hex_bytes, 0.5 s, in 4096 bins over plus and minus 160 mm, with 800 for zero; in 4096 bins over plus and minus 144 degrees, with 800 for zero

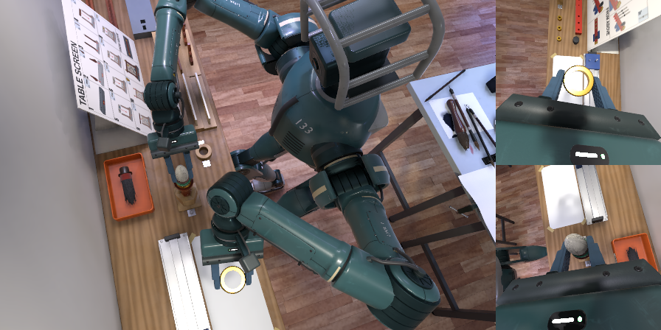R -87 783 279, 19 79 -59, -96 1 -29, 31. L 39 681 26, 8 79 -61, -99 -1 -13, 51. Base. Camera 986, 9 92 37, 99 -10 0

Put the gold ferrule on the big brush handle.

800800800800800800797800800800800800800A06800800800
